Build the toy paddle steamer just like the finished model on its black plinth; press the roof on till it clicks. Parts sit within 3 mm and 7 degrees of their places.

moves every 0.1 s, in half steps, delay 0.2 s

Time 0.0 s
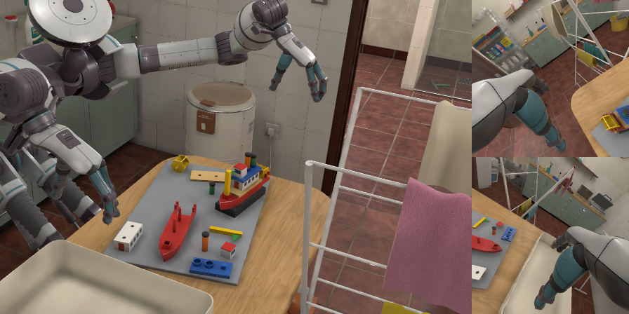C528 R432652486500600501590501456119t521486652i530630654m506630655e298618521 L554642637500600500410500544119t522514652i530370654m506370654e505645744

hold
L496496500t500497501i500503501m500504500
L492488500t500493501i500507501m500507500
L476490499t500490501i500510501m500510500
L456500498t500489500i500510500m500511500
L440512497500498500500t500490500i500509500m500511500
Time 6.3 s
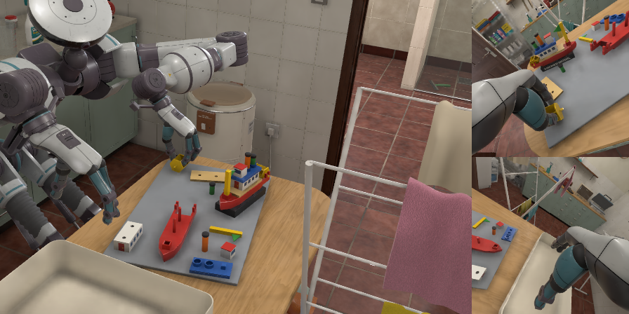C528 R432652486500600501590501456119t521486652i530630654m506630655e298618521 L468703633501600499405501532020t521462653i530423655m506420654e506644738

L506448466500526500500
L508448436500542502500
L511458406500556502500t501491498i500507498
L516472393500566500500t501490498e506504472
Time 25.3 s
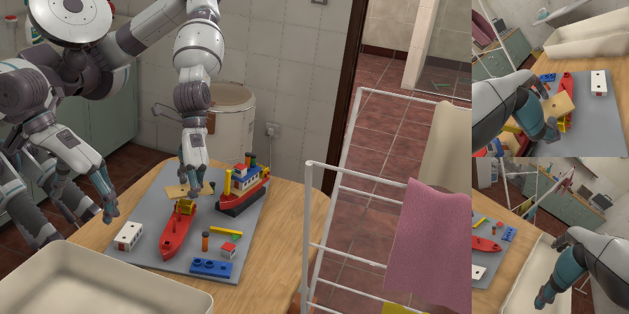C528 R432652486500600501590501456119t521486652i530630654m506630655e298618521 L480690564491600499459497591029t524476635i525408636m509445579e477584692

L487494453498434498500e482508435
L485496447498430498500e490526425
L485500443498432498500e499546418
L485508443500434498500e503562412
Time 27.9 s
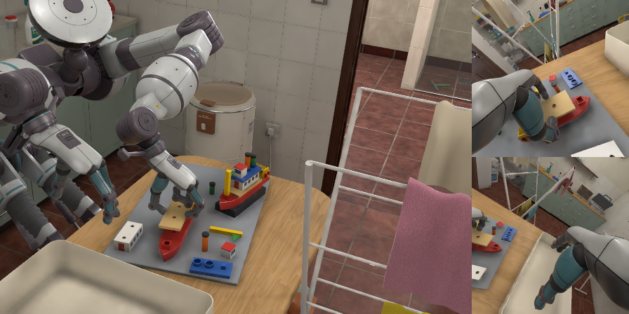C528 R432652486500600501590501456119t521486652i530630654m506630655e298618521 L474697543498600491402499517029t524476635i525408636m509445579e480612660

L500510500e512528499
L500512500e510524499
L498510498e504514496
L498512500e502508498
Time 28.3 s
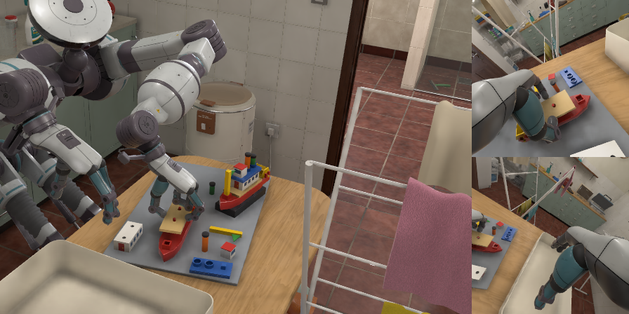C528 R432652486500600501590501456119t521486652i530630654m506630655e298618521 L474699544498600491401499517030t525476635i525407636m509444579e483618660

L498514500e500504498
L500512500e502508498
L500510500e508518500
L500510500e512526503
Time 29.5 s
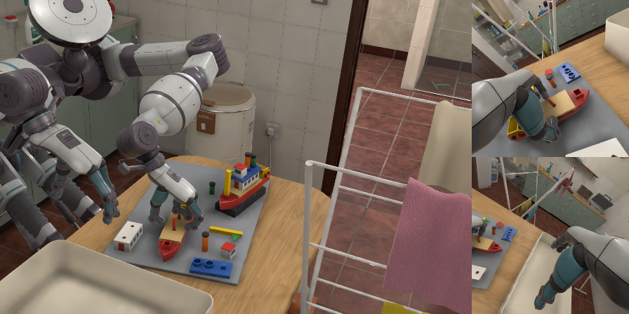C528 R432652486500600501590501456119t521486652i530630654m506630655e298618521 L474706543498600491402500517029t525476635i525407636m509444579e486627659

hold
Rm500499500
Ri498500500m500485501
Ri495500500m500447484
Ri493500499m502431455
Ri494500499m503448446
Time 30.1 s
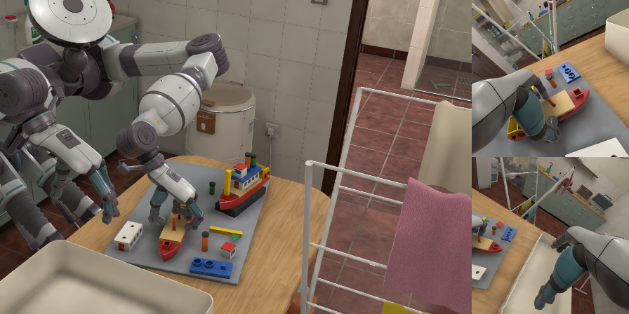C528 R431652486500600501590501456119t521486652i529630654m506626655e298618521 L474706543498600491402500517029t525475635i525407637m509444579e486627659

Rm502479461
Rm501495484
Rm500498492
Rm500499495
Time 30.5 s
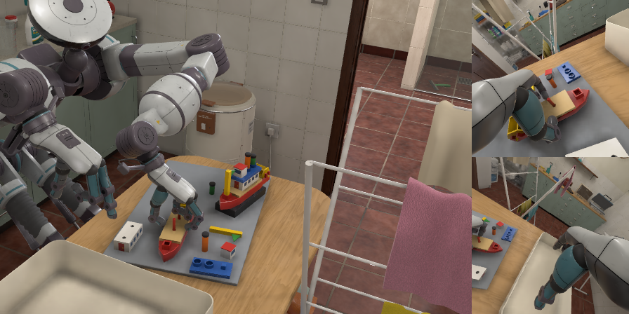C528 R431652486500600501590501456086t521486652i522629653m508556602e298618521 L474706543498600491402500517029t525475635i525407637m509444579e486627659

hold
hold
hold
hold
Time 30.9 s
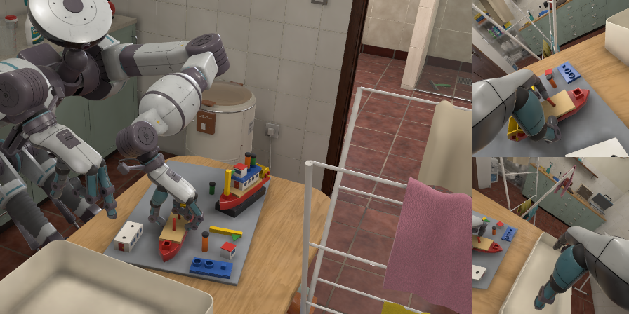C528 R431652486500600501590501456085t521486652i522629653m508554593e298618521 L474706543498600491402500517029t525475635i525407637m509444579e486627659

hold
hold
hold
hold
Lt499486495i502515495
hold
hold
L500504500
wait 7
Rt500502501i500491502 Lt500490497i501510497
R500498500t500506501i500487502 L500502500t500498500i500502500
R502488500500496500500t500509501i500486501 L500498500t500500501i500500501
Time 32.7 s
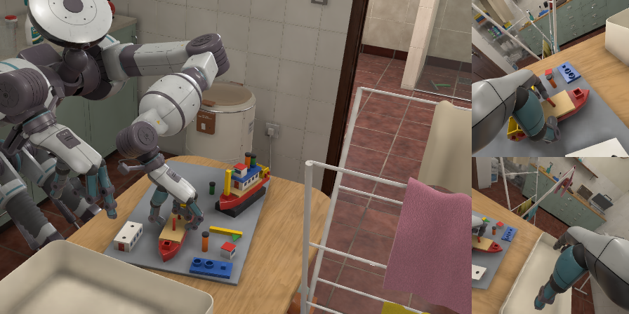C528 R431652486500600501590501456085t521486652i522629653m508554593e298618521 L474706543498600491401500517030t524476634i525407636m509444579e486627659

R504476504500494500500t500511501i500488500 L500496500t499501502i500499502
R515466515500488500500t500511501i500490500 L500492502500500502500t498501502i500498503
R531464526500482500500i500490497 L500490502t498502503i499498503m500500501
R548482541500476500500t500504499i500490492 L502486502t497505509i498495508m500501506
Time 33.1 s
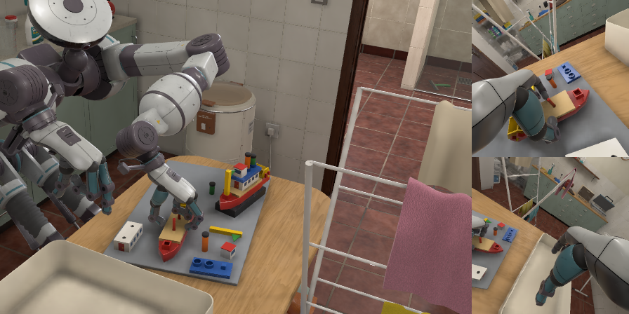C528 R432650486500600501591501458068t521495654i522613654m508554593e299617521 L474706543498600491402500517030t524476636i525407637m509444579e486627659

R559504551500472500500t500506499i502490486 L502478502t497505509i498495508m500500507
R563520556500470500500t500509499i503491484 L504450506502502500500t499504505m500500507
R563528556500468500500t500508498i502491489 L503422516502504500500m499500507e497452526
R561530555500464498500t500509492i501491495 L504402536502506500500t501501500m499501506
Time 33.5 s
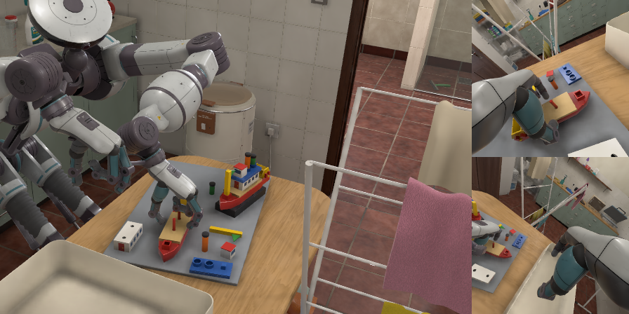C528 R441646495499600500597501474051t522504654i523598646m508554593e306610521 L474702544497600491402499517038t521481644i523401646m509445584e486626660

R559532555502462498500t502511485i501497499 L505398558502506498500m500501505
R561536555502462498500t502511482i500496500 L508406579502508498500e515446583
R563540554502460498500t501510487i500497500 L507418591502508500500e527472592
R559540553500460498500t500509494 L508428601504508500500e537498598
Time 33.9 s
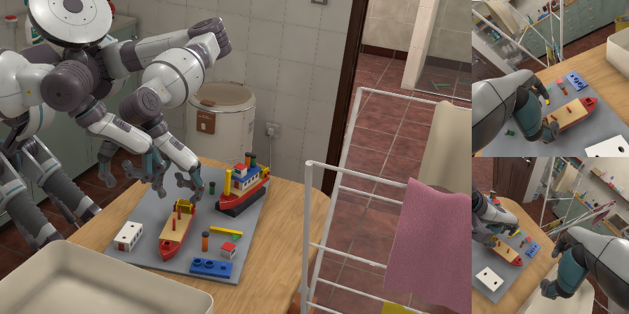C528 R454652506499600500600501500032t523518646i525587635m508554593e317608520 L475683551498600492402500521040t521483645i522400647m508445592e487615669

R559540551500460498500t500500502 L512436605506510500500e530496600
R559542551502458500500t501504501i501493498m500500497 L512438607506510500500e520482607
R557542551502458500500t500497499i500499500m500501500 L508440609504510500500e512478611
R557544551500458498500t500501498 L508444611504510500500e508482613
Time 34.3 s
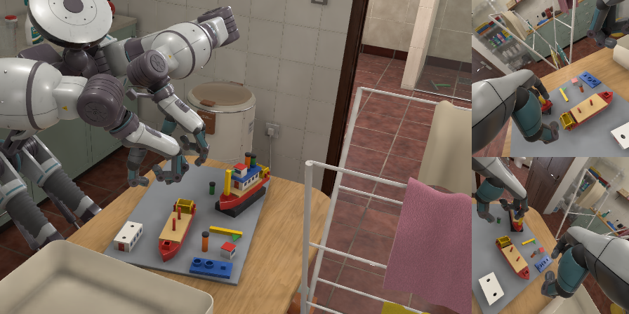C528 R467660518499600499596501529020t524528634i525584635m508554593e331608517 L477667572499600494404500527040t521483645i522400647m509446593e493611690

R557544551500458498500t500504499m500500501 L510446611506510500500e504486612
R557544551502460500500t501506499i501496499m500500499 L510448611506510500500e500490614
R555546549502460500500t501511497i502489496m500499496 L510450613506510500500e496496616
R555548549500460500500t500501500i500501500m500500501 L510450615504508500500e504526608
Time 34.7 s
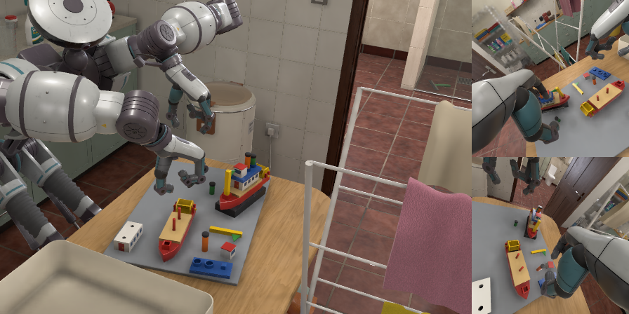C528 R479669529500600499582501558019t524529633i526583635m508555593e349610516 L478654596499600496406501534040t521483645i522400647m509446593e495607715

R553550549500462500500m500500502e586542499 L510452615504508500500e504540602
R555552547500464500500e584562497 L512462609504508500500e494528600
R552558543502464500500i499503501e584562501 L511470597504506500500e485516593
R546562541502466500500e580562504 L504488568e488514567
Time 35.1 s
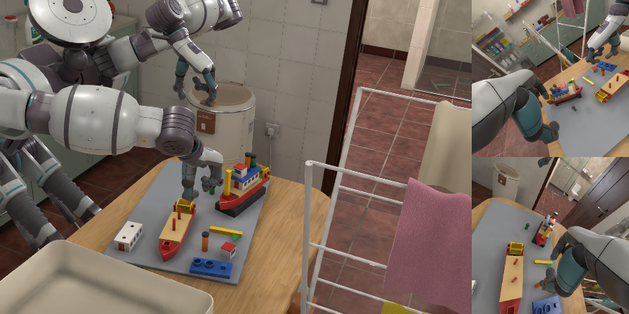C528 R491679540500600499561501579013t524534633i526581634m508554592e368615516 L480644620500600498409501541040t521483645i522400647m509446593e495611739

R542564538500468500500e574562508 L502504540e494512538
R536572530500472500500e564554510 L501510518504502500500e497508518
R529574522500474500500e553552511 L504506506
R515566513500478500500e538556504
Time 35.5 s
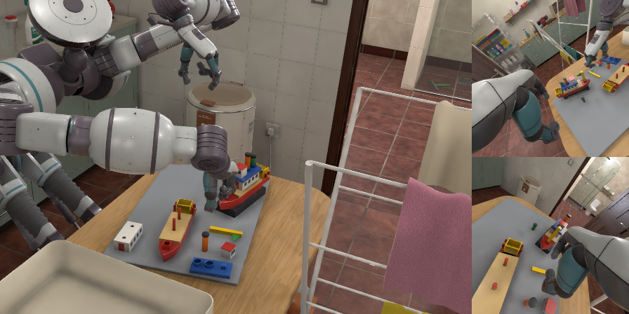C528 R500690548500600500541500591016t524533633i525584635m508554593e385629517 L482640635500600498410501543040t521483645i522400647m509446593e493614754

R508554506500484498500e522546499 L500500500
R502538502500492498500e512524501
R500526502e506512500
R500514500e502510498
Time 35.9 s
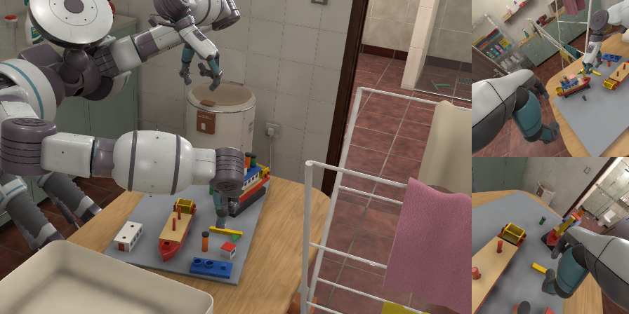C528 R506706552500600500523500597016t524533633i525584635m508554593e394640518 L482641637500600500410500544040t521483645i522400647m509446593e493614755

R500508500e502502500
hold
hold
hold
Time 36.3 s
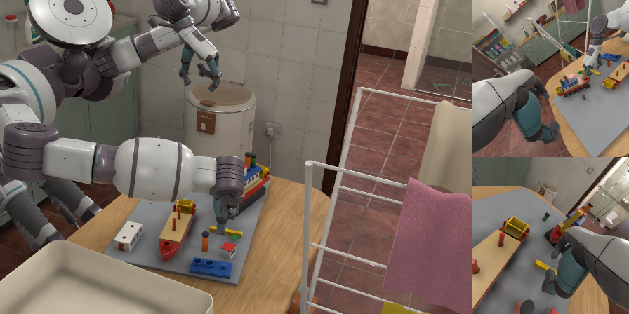C528 R506711552500600500522500598016t524533633i525584635m508554593e395642518 L482642637500600500410500544040t521483645i522400647m509446593e493615755

hold
hold
hold
hold
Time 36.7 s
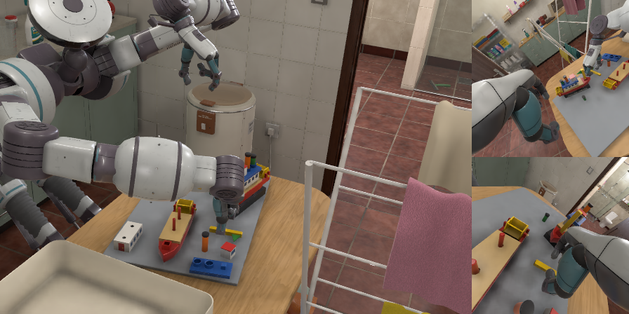C528 R506710552500600500522500598016t524533633i525584635m508554593e395641518 L482641637500600500410500544040t521483645i522400647m509446593e493614755

hold
R500502496
R503504490500498502500
R503504488
R502506494500500502500 L500500500
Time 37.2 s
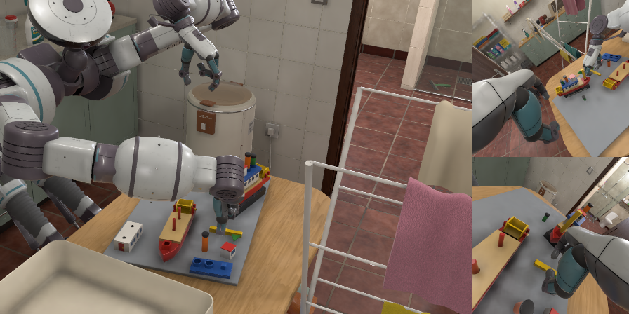C528 R506710552500600500522500598016t524533633i525584635m508554593e395641518 L482641637500600500410500544040t521483645i522400647m509446593e493614755

R500508498
R498508500
R498508500
R500510500
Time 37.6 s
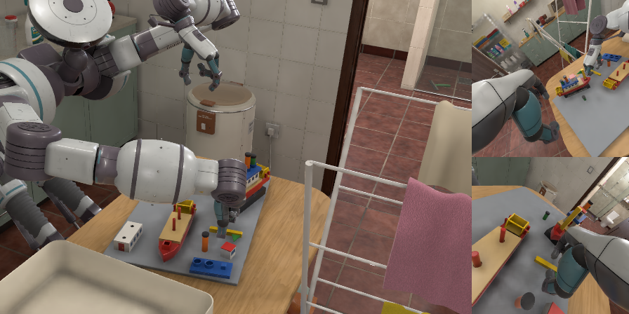C528 R506711550499600500521500598016t524533633i525584635m508554593e396642519 L482641637500600500410500544040t521483645i522400647m509446593e493614755

R500510500
R500510500
R500508500
R500506500
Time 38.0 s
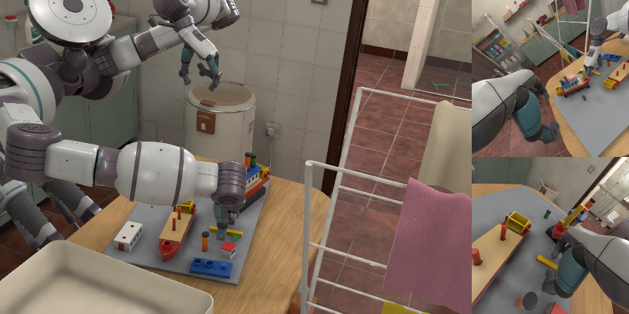C528 R506713550499600500521500598016t524533633i525584635m508554593e396643519 L482641637500600500410500544040t521483645i522400647m509446593e493614755

R500506500
R500506500
R500506500
R500504500
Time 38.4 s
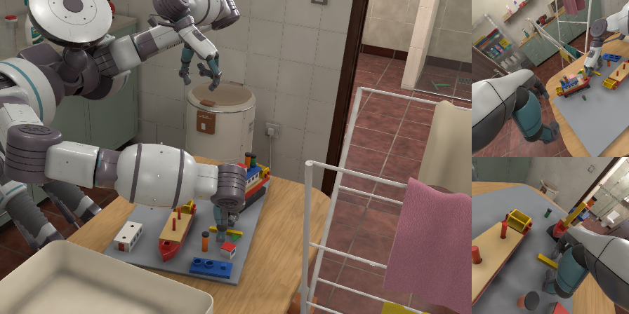C528 R506715550499600500521500598016t524533633i525584635m508554593e396644519 L482641637500600500410500544040t521483645i522400647m509446593e493614755

R500506500
R500500500
hold
Ri500500501
hold
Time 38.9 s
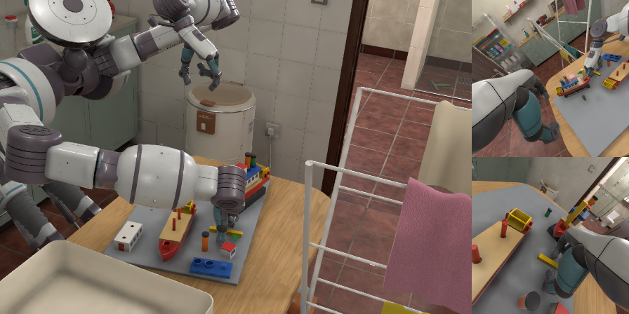C528 R506716550499600500521500598016t524533633i526584635m508554593e396644519 L482641637500600500410500544040t521483645i522400647m509446593e493614755

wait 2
Rt500503500i500497500
R500502498t500505500i501495500
hold
Ri501495500
R500502500i500495500
Rt500501500i500495500
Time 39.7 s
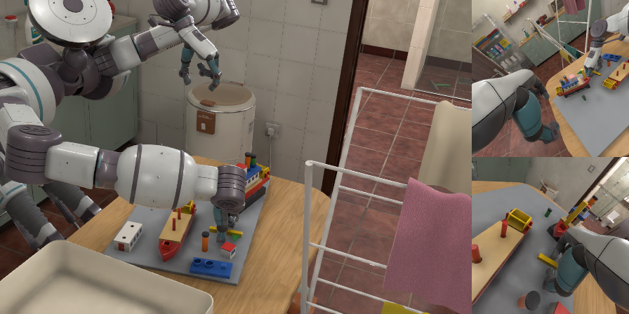C528 R506715550499600500521500598010t524537633i526580635m508554593e396644519 L482641637500600500410500544040t521483645i522400647m509446593e493614755

Rt500502500i500495500
Rt500503500i501495500
Rt500504500i501495500
Rt500504500i501495500
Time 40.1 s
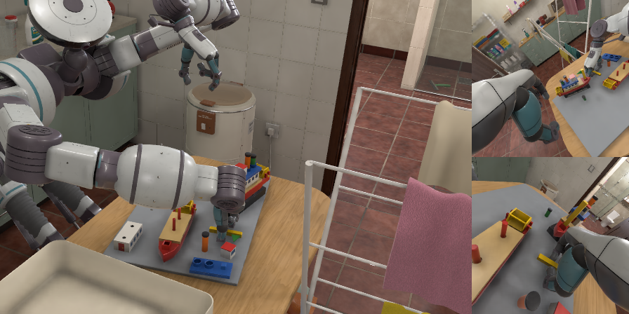C528 R506716550499600500521500598005t524539633i527574635m508554593e396644519 L482641637500600500410500544040t521483645i522400647m509446593e493614755

Rt500499500i499500500
Rt500504498i500496498m500500498
Rt501509495i502492495m500499496
Rt502513493i503488493
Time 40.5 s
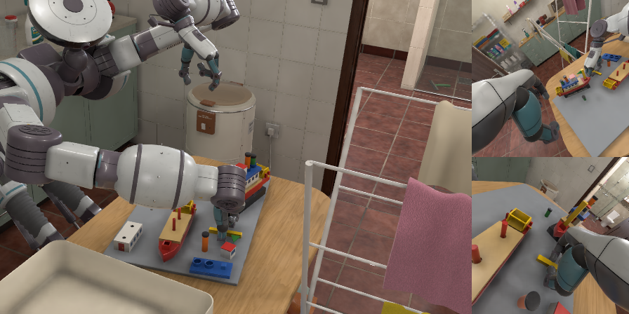C528 R506715550499600500521500598001t524541634i527571636m508554593e396644519 L482641637500600500410500544040t521483645i522400647m509446593e493614755

Rt502512495i502489494m500500496
Rt502513495i502487494m500500496
Rm500500496
Rt502512495i501487493m500500496
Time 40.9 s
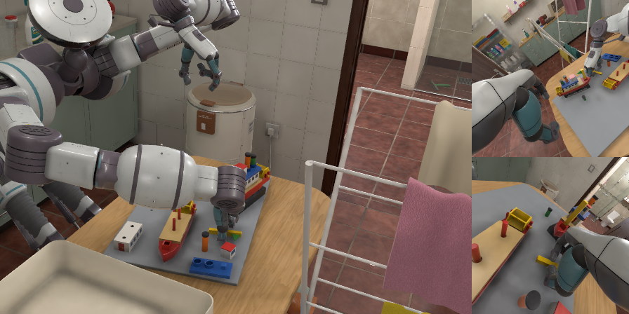C528 R506716550499600500521500598000t524543632i529570635m508554589e396644519 L482641637500600500410500544040t521483645i522400647m509446593e493614755

Rm501500496
hold
Rt503513494m500500496
hold
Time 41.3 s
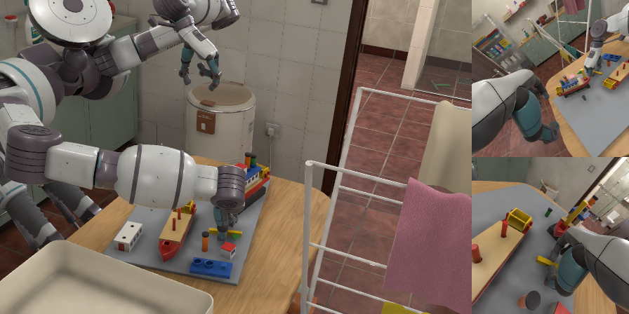C528 R506716550499600500521500598000t523543633i528569635m509554583e396644519 L482641637500600500410500544040t521483645i522400647m509446593e493614755

hold
Rm500502499
R502494500
R500478500500498500500
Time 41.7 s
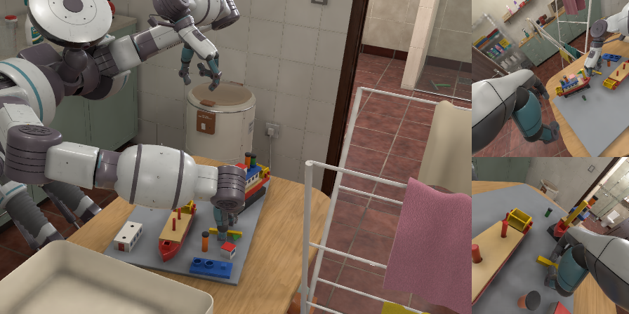C528 R506716550499600500521500598000t523543633i527569635m509554579e396644519 L482641637500600500410500544040t521483645i522400647m509446593e493614755

R498452502500486500500
R494426504500468500500
R479412513500450500500
R459412524498438500500
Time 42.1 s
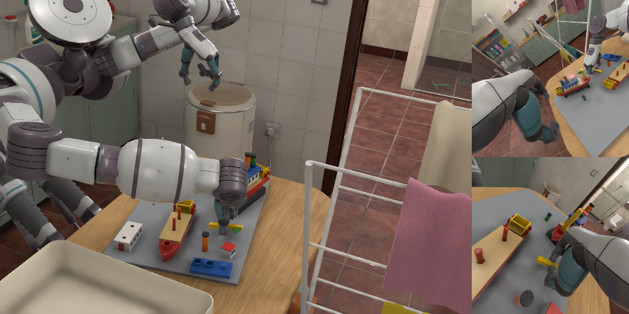C528 R506708550499600500514500599000t523543633i527569635m509556579e397642519 L482641637500600500410500544040t521483645i522400647m509446593e493614755

R440426535498430502500
R428450542500426504500
R421472544500426504500
R419484544500428504500
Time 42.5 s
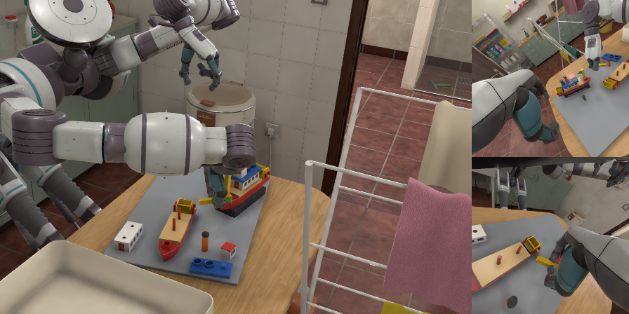C528 R498693555501600499475501597000t523543633i527569635m509556579e399635522 L482641637500600500410500544040t521483645i522400647m509446593e493614755

R419492544500428504500
R419500546500426504500
R419506546500426504500
R419512546500426502500
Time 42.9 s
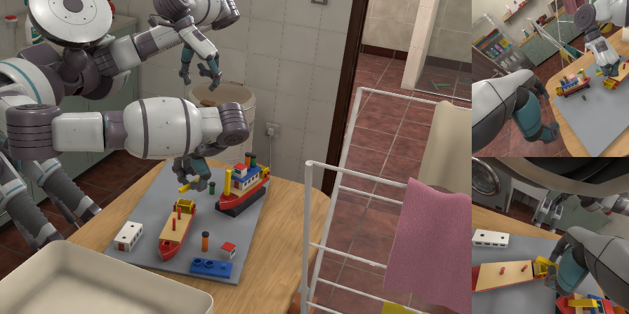C528 R479688565501600500424501565000t523543633i527569635m509556579e397632522 L482641637500600500410500544040t521483645i522400647m509446593e493614755

R419526544500426502500e494484502
R421544544498428504500e496486502
R434566536500430504500
R455588524500434502500
